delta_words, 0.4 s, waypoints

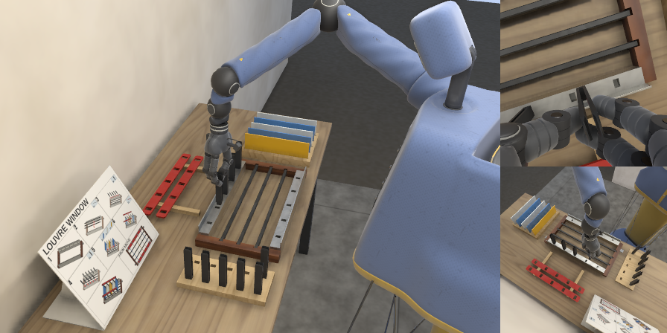R -78 1029 1473, -1 100 -8, -59 -7 -81, 0, tips 0 -10 175, 15 17 178, -15 2 175. Base. Camera 1213, 2 55 83, 100 -3 0

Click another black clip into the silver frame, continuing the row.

R left 8 down 15 away 23 tipaway 0t500528484i500471486m500485492 B500500500
